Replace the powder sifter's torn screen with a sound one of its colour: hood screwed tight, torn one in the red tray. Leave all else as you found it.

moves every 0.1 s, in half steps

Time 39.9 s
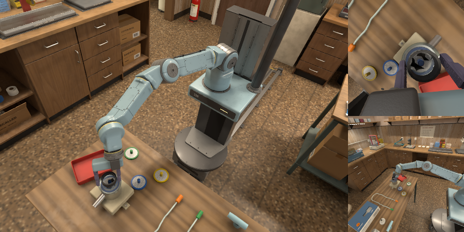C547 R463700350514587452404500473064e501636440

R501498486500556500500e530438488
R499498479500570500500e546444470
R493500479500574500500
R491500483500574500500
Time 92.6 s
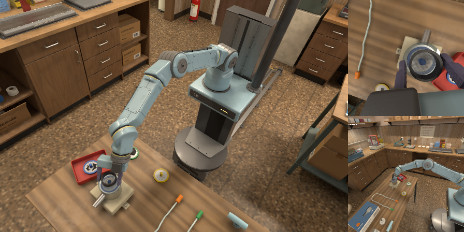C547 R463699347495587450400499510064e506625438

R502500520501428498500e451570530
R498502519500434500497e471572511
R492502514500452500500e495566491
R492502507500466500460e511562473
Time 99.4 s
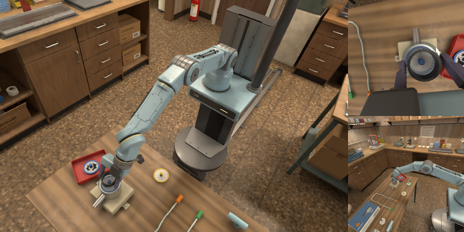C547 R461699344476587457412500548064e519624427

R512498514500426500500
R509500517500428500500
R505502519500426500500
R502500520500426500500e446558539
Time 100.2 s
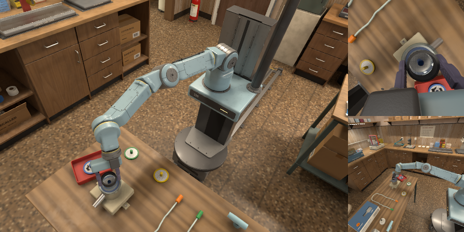C547 R462699351520587454409500459053e501641439

R497502500500490500460
R501502498500506500490
R502502494500524500490
R503502490498544499490
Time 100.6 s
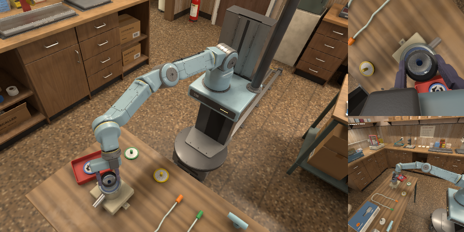C547 R462699350516587452405500468052e501641439

R502502484500560500500e511426506
R501502483501570498500e536426483
R498502483501572498500e552438469
R494502485498574499500e556454460
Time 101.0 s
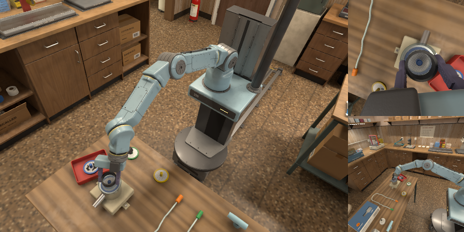C547 R461699347491587451402500518052e507627437

R491502485500574497500
R490502487500576497500
R487502487500578497500
R485502491498580499500
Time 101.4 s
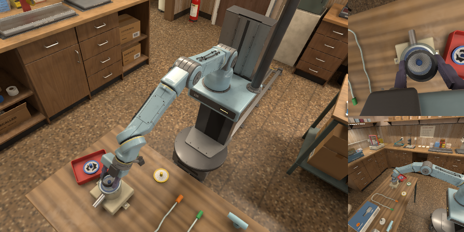C547 R459699344466587464426499568052e521625425

R483502492498574499500
R482500494497570498500
R488500496497550500500
R494500498497524500512
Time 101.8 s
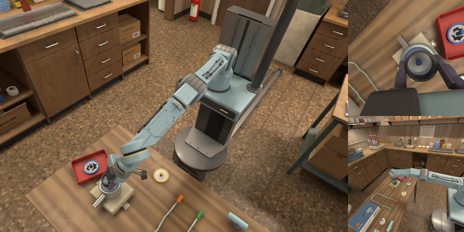C547 R456699343454587481460499592052e527639418

hold
hold
R498500499497500500500
hold
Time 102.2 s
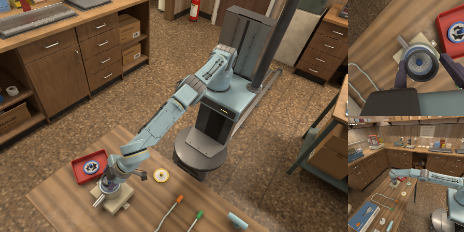C547 R456700343454587481461500592064e527640417

R506498499499482502500
R514500498500456500500
R519498502500438500500
R517502508502428501500
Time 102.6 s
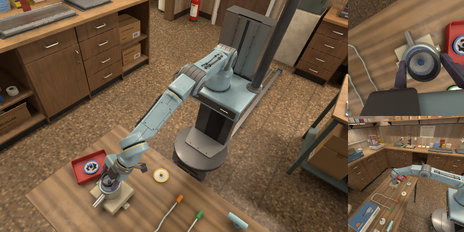C547 R459700343464587466432500573064e526629421

R519500512502424501500
R516500515500422500500
R512498517500424500500
R508500519500424500500
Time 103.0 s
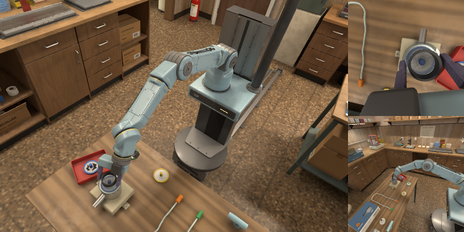C547 R463699346487587452403499524064e512623433

R508502519500426500500
R504502521500426500500e442554539
R500500520501428498497e456576527
R492502517501442498500
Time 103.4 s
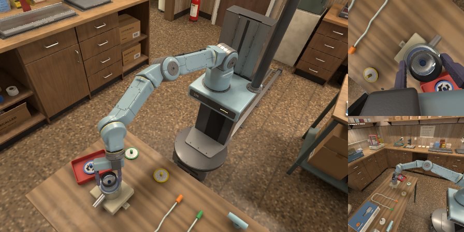C547 R463699350514587452404500471062e501634441

R491504511500458500460
R495502504500474500460
R496500502500488500460
R501500498500508500460
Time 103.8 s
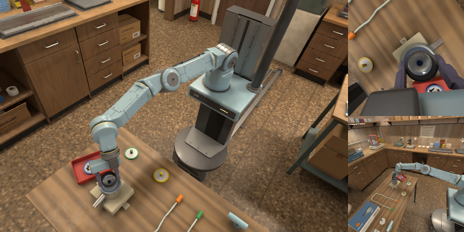C547 R462699351521587455410500457053e502645437

R502500494500526500490
R503500490500544500490
R502500484500560500490e511426509
R499500484498570499500e534422486
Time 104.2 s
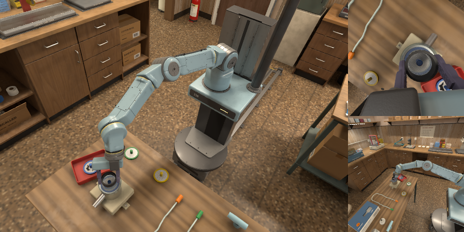C547 R462699348505587450400500491052e502634440

R497500485498574499500
R494500485501574498500
R492502484501576498500
R490502487498576499500
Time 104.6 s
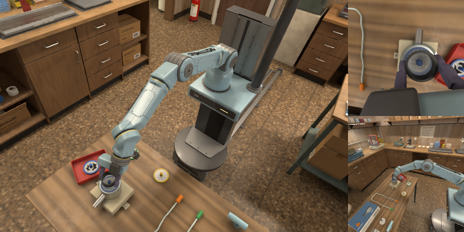C547 R460700345478587455410500544052e513624432

R487502487498578499500
R485500491498580499500
R483500492498574499500
R484500495498568499500
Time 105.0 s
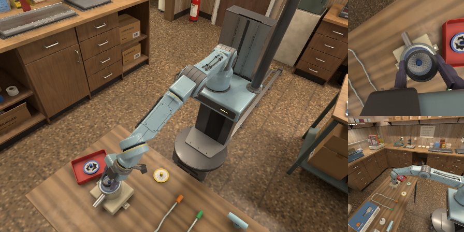C547 R457700343458587474446499584052e526631420

R488500496497550500500
hold
hold
R500500500497502500512
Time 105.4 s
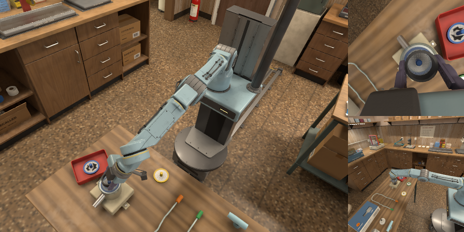C547 R456700343454587481460499592052e527640417

hold
hold
hold
hold
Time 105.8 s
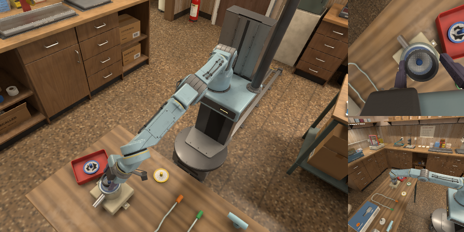C547 R457700343454587481460500592064e528639417

R503498500500484500500
R512498497500458500500
R517498501500438500500
R519500508500428500500
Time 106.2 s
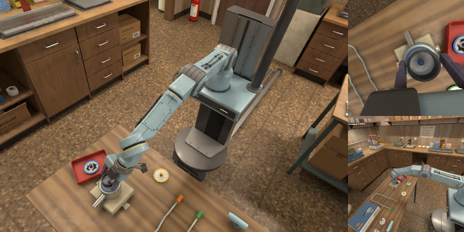C547 R459700343463587467432500573064e526630420

R519502512500422500500
R516500515500422500500
R513500515500426500500
R509498517500428500500
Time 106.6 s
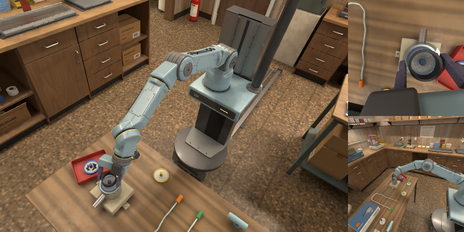C547 R463700346488587452403500525064e513623432

R505500519500426500500
R502502520500428500500e442554541
R502502520500428500497e452572529
R494500518500440500500e478572506
